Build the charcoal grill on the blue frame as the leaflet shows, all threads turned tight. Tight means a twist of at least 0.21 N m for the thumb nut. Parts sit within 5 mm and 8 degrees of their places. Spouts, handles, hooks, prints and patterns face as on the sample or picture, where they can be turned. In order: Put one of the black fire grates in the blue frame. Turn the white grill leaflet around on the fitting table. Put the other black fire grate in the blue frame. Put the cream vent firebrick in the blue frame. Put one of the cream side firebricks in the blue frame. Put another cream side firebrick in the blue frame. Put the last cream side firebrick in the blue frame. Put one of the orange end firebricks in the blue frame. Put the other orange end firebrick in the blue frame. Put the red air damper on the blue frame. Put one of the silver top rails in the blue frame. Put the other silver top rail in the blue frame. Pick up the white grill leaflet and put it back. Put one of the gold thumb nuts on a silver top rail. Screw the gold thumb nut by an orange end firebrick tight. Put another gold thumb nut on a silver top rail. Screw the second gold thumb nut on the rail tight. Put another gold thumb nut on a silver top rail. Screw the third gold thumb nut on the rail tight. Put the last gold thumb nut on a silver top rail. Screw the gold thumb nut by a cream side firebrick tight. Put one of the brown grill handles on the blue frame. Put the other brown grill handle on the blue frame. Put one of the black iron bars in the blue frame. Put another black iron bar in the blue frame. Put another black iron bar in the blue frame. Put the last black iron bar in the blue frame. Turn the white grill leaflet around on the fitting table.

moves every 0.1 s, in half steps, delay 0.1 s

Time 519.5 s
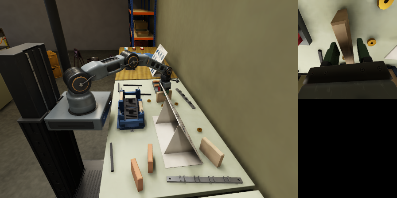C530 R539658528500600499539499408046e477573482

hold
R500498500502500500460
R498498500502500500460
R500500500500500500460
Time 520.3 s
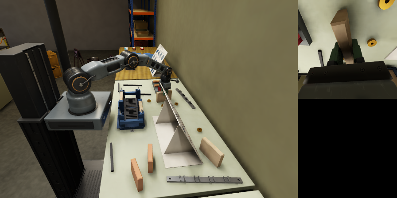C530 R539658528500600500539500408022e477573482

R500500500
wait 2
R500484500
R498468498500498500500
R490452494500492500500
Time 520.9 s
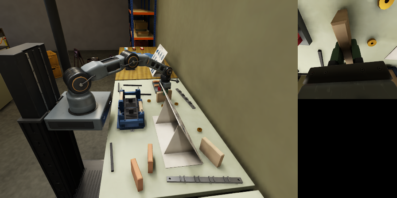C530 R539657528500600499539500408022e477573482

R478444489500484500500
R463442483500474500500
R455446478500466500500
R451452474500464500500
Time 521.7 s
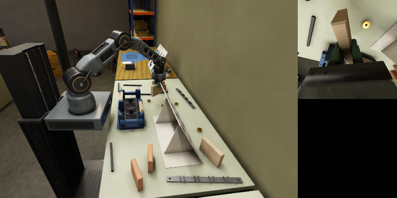C530 R525637521501600500572500430022e466543475

R449460476500462500500
R449458474500462502500
R449458474500462502500
R449460476498462500500
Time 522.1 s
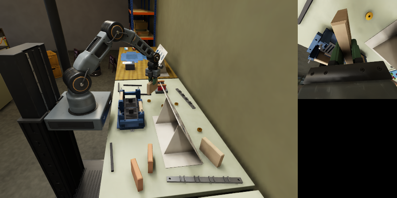C530 R514628515501600500588499453022e458531470

R449462476498462500500
R449464476500462500500
R449468476500462500500
R451476476500462500500
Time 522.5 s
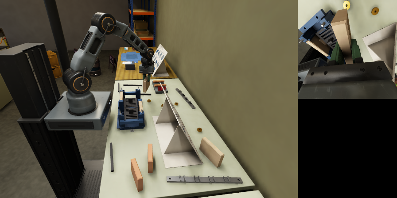C530 R503620510501600499598499480022e448522464

R453484476500464502500
R459502480500470502500
R469518485498478500500
R482530491498488500500
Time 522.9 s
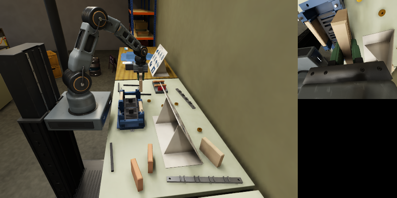C530 R493617506500600500600500506022e441517459

R494532496500494500500
R498530498
R500522500
R500510500
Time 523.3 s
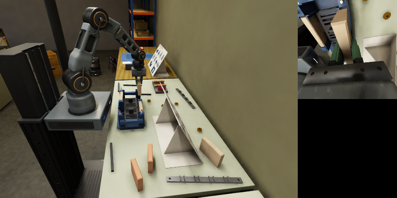C530 R490624504500600499599500512022e442518461

hold
hold
R500500500
hold
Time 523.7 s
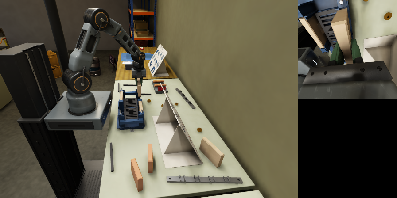C530 R490625504500600499599500512022e443518461

R500508500
R502514500500502500500
R502518500
R500518500
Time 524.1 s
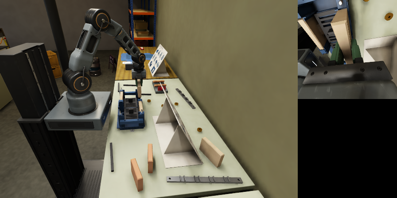C530 R491628504500600499599500511022e444519462

R498524498
R500530500
R500544500
R500556500
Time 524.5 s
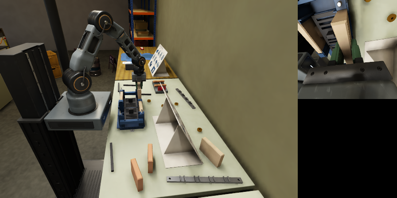C530 R491634504500600499599500511022e446521464

R500562498
R500562498
R500552500
R500540500
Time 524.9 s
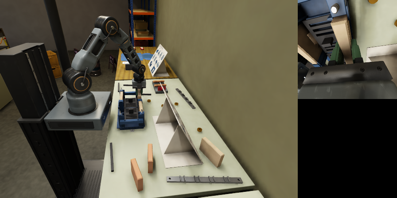C530 R490647504500600499599500511022e452527470

R500526500
R500516500
R500506500
hold
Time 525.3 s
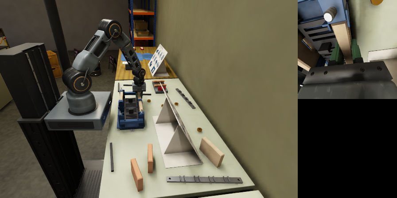C530 R490652504500600499599500511022e455531473

hold
R500502500500500500512
hold
hold
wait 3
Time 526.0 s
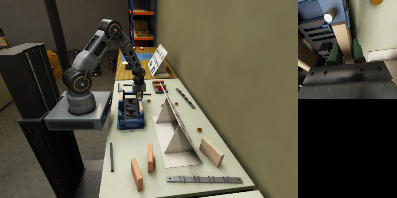C530 R490653504500600499599500511033e455531473

hold
hold
R500484500
R500468498500500500512
R498452494500502500500
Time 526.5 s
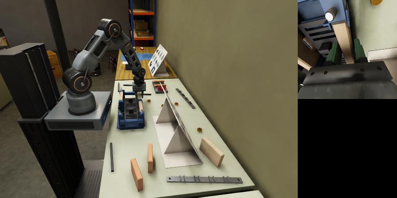C530 R490650504500600499599500511034e455530472

R495446486498506500500
R489454470498516500500
R482470455498526500500
R476484439498532500500
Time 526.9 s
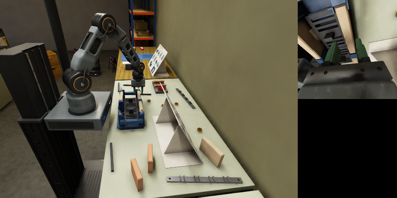C530 R489640500501600499600500503045e449524467

R473492431498536498500
R473498429498538498500
R473500429498540498500
R473502429498538498500
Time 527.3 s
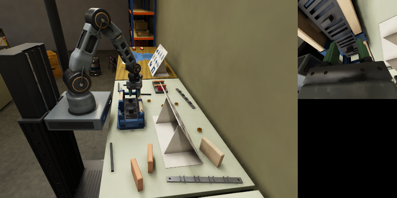C530 R483639486501600497597498477046e445518459

R473504429498538498500
R473504433496536498500
R478504441496530498500
R482502457498522498500
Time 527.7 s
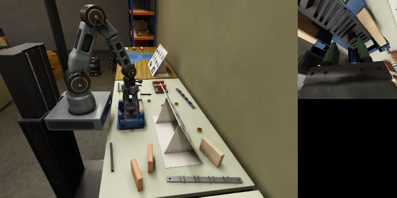C530 R478639471502600495587496451046e441515452

R489502472500516500500
R493502486
hold
R500500500498500500500
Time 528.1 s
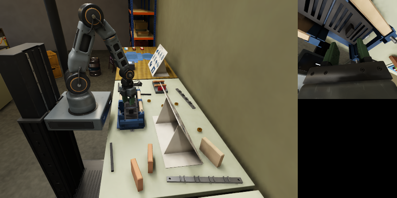C530 R475640466502600495582496443046e440514449

hold
hold
hold
B505500495
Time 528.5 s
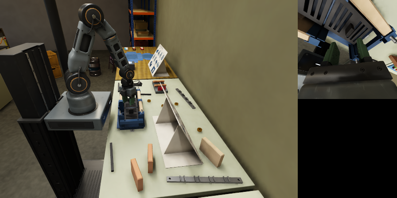C530 R475640466502600494582495443046e440514450

B511500489
B513500486
B508500490
B509500508
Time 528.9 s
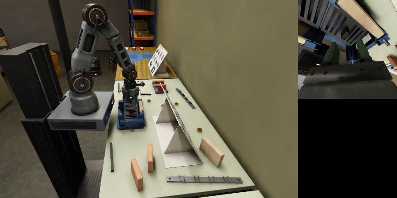C530 R480640464501600494581495442046e444514449

B514500530
B519501539
B516500528
B508500509
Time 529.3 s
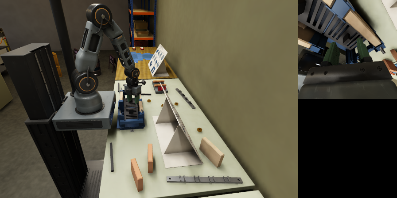C530 R483640471502600494586495449046e448514452

hold
hold
hold
hold
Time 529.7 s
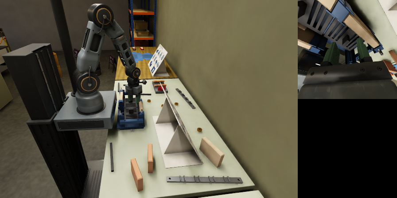C530 R484640471502600494586495449046e450514453

hold
hold
hold
hold
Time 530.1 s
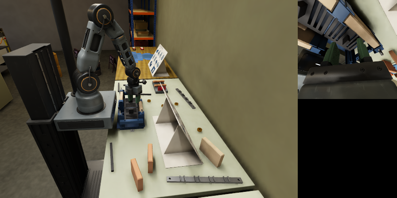C530 R484640471502600494586495449046e450514453

R500498500
R502486498
R502468498500502500500
R506446496500504500500
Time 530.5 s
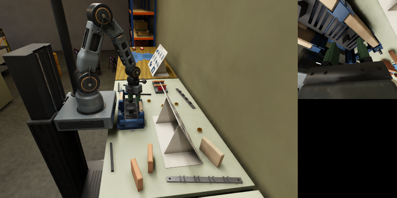C530 R484638471502600494586495449046e449514452

R510430492500506500500
R519418485500512498500
R529414477498518498500
R537422469498524498500
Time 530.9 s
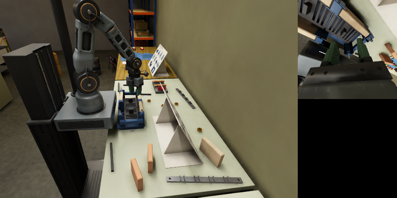C530 R487622469503600494582494443046e438510444

R545434465498528498500
R553444458498532498500
R559452454498536498500
R562462452498538496500
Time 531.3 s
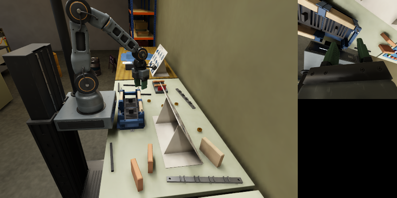C530 R497608461503600493568493427046e431509439

R562472452498538496500
R562480450498538496500
R562484450498538494500
R562490450498538494500
